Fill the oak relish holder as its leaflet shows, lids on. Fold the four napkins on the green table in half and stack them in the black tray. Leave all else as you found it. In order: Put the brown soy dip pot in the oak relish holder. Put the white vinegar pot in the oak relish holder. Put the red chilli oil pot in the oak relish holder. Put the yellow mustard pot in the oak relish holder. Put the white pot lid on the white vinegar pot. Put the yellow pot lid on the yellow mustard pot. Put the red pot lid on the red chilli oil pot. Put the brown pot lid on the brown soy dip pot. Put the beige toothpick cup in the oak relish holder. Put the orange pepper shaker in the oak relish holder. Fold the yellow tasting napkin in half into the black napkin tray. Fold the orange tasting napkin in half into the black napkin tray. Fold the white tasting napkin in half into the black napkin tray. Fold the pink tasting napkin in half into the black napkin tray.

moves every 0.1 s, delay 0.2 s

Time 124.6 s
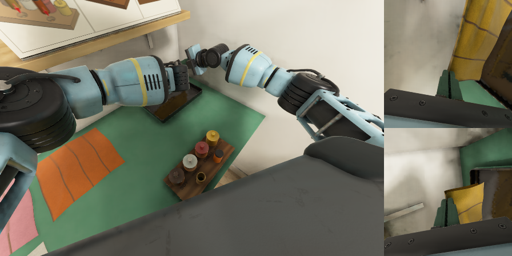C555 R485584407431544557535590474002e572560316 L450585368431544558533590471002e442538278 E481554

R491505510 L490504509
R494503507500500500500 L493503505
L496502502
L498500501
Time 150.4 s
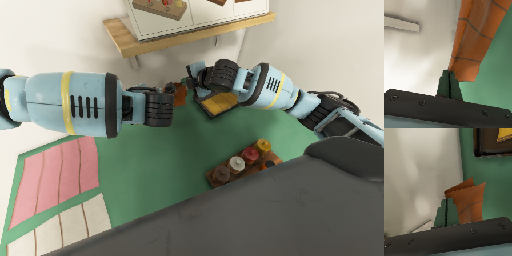C555 R497581369443550565529586458002e599568307 L456582336443551565529586458002e421527273 E481554

R516499516500499501500 L518499514500499500500
R512499512 L513500510
R508500508501499500500 L509500507501499500500
R504500505 L504499504
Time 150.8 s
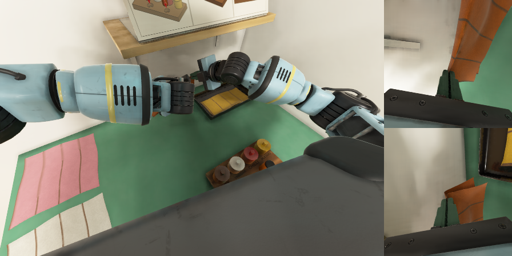C555 R504581376441550564529586459002e604565305 L464582342441550563530586459002e430529276 E481554

hold
L500500500
hold
hold
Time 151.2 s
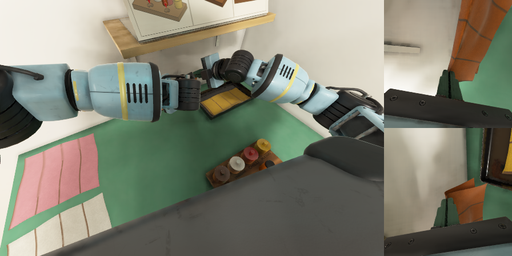C555 R505581378441549564530587460002e604565305 L465582343441550563530587460002e432530276 E481554

hold
B500499496
B498495483
R501500500 B495489466
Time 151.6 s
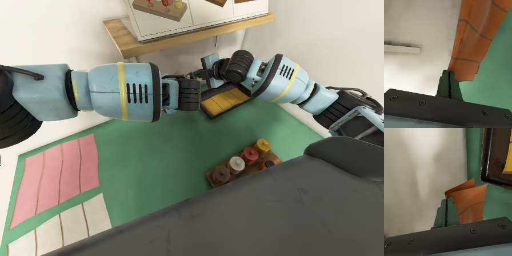C555 R505581378441550564530587460002e604565305 L466582343441550564530587460002e432530276 E481554

L503499499500500501500 B493485450
L503499499 B492482441
B492481439
B493482443
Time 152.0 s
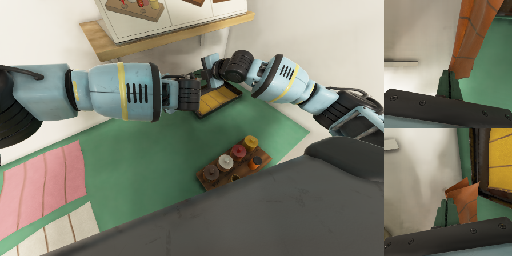C555 R505581378441549564530587460002e604565305 L466582343441550563530587460002e432530276 E481554

B494486452
B496490466
B498496485
R498500500
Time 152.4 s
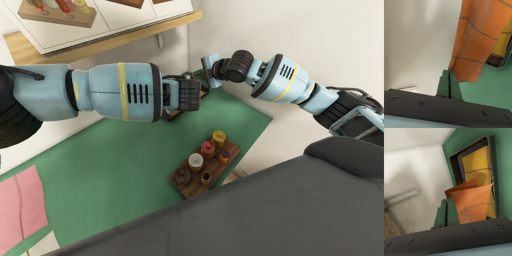C555 R505581378441549564529587460002e604565305 L465582343440549563530587460002e432530276 E481554

hold
hold
hold
hold
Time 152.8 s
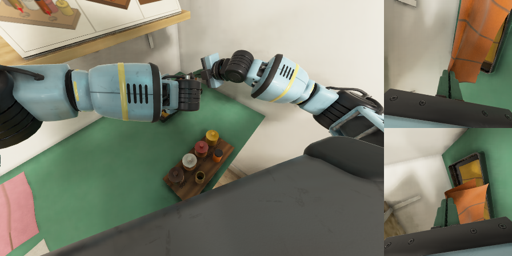C555 R505581378441550564530587460002e605565305 L465582343441550563530587460002e432530276 E481554

hold
hold
hold
hold
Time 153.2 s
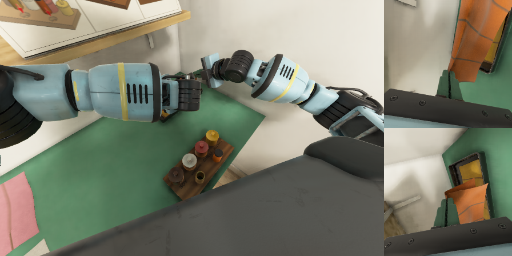C555 R505581378441549564530587460002e604565305 L465582343441550563530587460002e432530276 E481554

hold
hold
hold
hold
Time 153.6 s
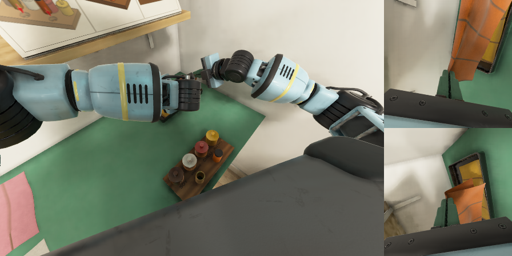C555 R505581378441549564530587460002e604565305 L465582343441550563530587460002e432530276 E481554

hold
hold
hold
hold
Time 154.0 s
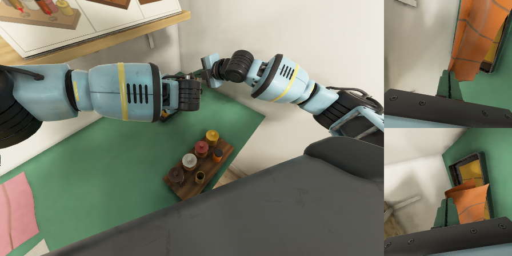C555 R505581378441549564530587460002e604565305 L465582343441550563530587460002e432530276 E481554

hold
hold
hold
hold
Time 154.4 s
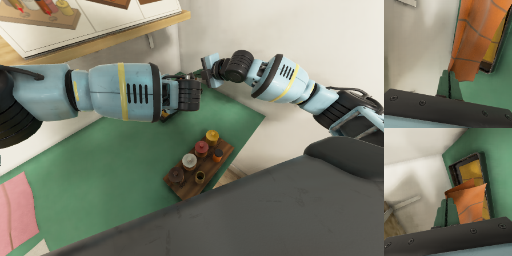C555 R505581378441549564530587460002e604565305 L465582343441550563530587460002e432530276 E481554

hold
hold
hold
hold
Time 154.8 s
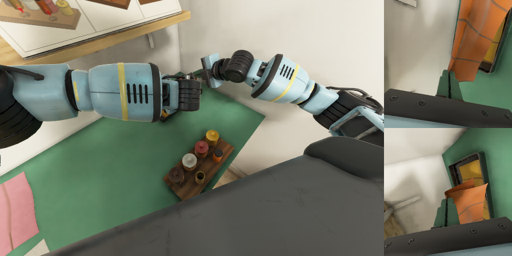C555 R505581378441549564530587460002e604565305 L465582343441550563530587460002e432530276 E481554

hold
R498500503 L498500503
R495500508500499500500 L497500507500499500500
R492501514501498501500 L495500511501498501500
R491501518501498501500 L494500514501498501500
R488500523501498501500 L491500519501498501500
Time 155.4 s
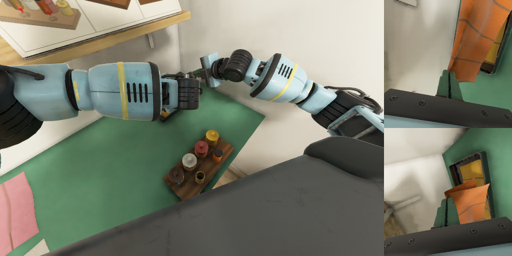C555 R504581380440549563530587461002e602565306 L464582345440549563530587460002e433530277 E481554

R485499528501497501500 L489500523501497501500
R484501531501496501500 L488501526501497501500
R483501532502496502500e472493512 L488501527502497501500
R482502531502497502500 L486502527502497501500
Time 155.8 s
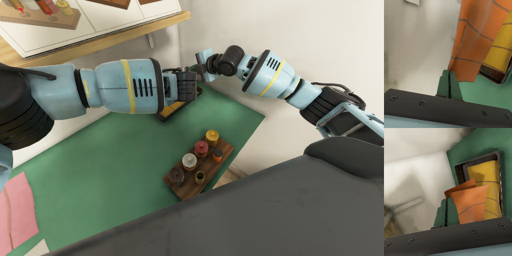C555 R498581391436548561530588463002e592565311 L460582354436548561530588463002e436533277 E481554

R481503530502498501500 L484504526501497501500e515509502
R480505527501498501500 L483505524501498501500
R480506524 L482506521501498501500
R483506519501499500500 L484506517501499501500
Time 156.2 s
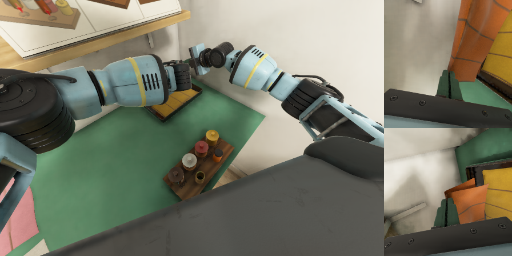C555 R488583406432545558530589467002e576562315 L453584368432545558531589466002e442538278 E481554

R486505515 L487504513501500501500
R490504511 L491504509
R493503507 L494503506501499500500
R497501504 L497501503
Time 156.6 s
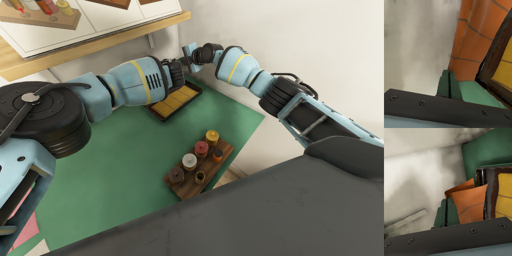C555 R482585412431544557530590468002e562562316 L447586373431544558530590467002e445542278 E481554

hold
hold
R500500500
hold
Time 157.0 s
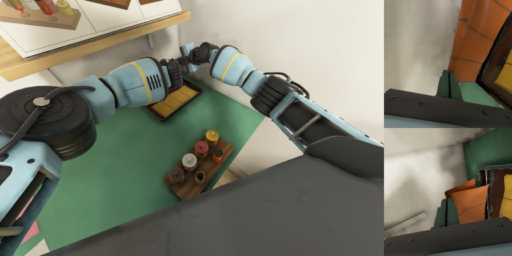C555 R481585414431544558530590468002e559561316 L446586374431544557530590468002e446543278 E481554

hold
L499500500
R499500500
hold
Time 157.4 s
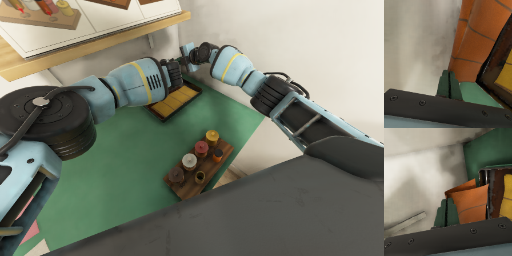C555 R481585414431544558530590468002e559561316 L446586374431544557530590468002e446543278 E481554

hold
hold
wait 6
R502503499 L502503499499500500500
R504507497499499499500 L504507497499500499500
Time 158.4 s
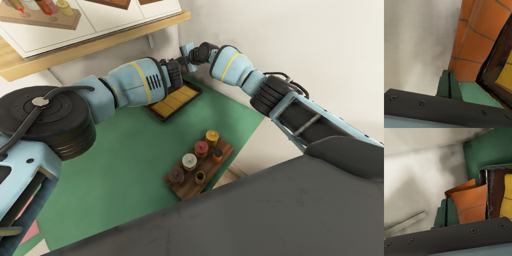C555 R481585414431544558530590468002e559561316 L446586374431544557530590468002e446543278 E481554

R506511495498499498500 L506511495498500498500
R508513493498500497500 L508514493497500497500
R510515491497500496500 L510516491497500496500
R511516490496500495500 L511516490496500495500
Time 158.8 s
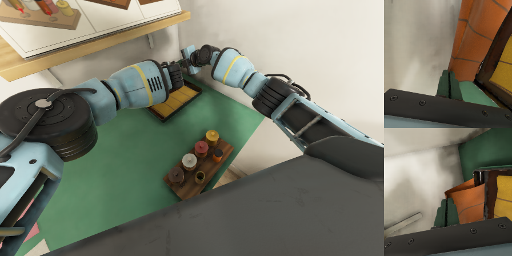C555 R484591411433548556534587465002e562563316 L449591372433548556534587465002e446545278 E481554

R510516490495500495500 L511516490495500494500
R511516490495500494500 L510516491495500494500
R511514490495500494500 L510516491495500494500
R511514490495500494500 L512516490495500494500e499500499
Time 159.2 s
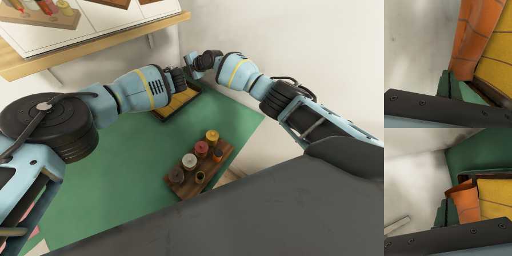C555 R488597407437556553540582460002e568565315 L453598368436557553540582460002e445546278 E481554

R511515490495500494500 L512514490495500494500
R511514490495500494500e508497501 L512513490495500494500
R510513491495500494500e506495501 L510514490495500494500
R509511492495500494500 L509513491495500494500
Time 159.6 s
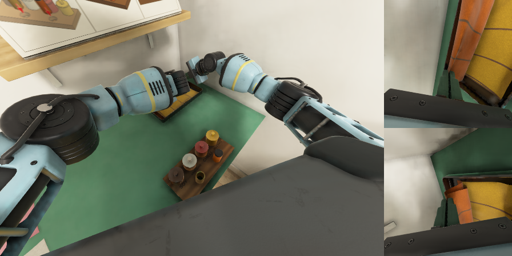C555 R493603403442566548547575454002e572564315 L458604363442566548547575454002e445547278 E481554

R509511492495500494500 L509512492495500494500
R509511492495500494500 L510511493495500494500
R509510492495500494500 L509511493495500494500
R509510493495499494500 L509510492495500494500
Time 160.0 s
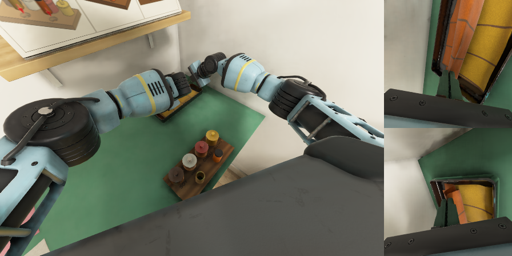C555 R497608399449574543553567448002e574563315 L462609360448574542554567448002e444549278 E481554

R508509493495499494500 L508509493495500494500
R506508494495500494500 L507508494495500494500
R505507495495500494500 L506507494495500494500
R505506495495500494500 L506507495495500494500
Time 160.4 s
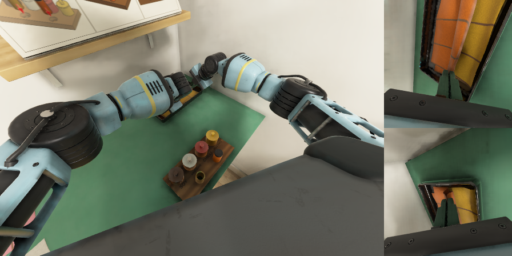C555 R501612396455581537559558444002e573563316 L466614357455582536559557444002e444551278 E481554

R506506495495500494500 L505506495495500494500
R505506495495500494500 L506506495496500494500
R505505496495500494500 L505506496496500494500
R504504496496500495500 L504505496496500495500
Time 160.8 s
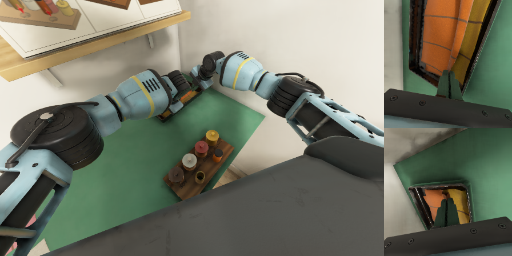C555 R503615394464588530565547440002e570561316 L469617354464589530565546440002e443552278 E481554

R503503498497501496500 L503503497497500497500
R502502499498500497500 L503502498498500498500
R501501499
hold
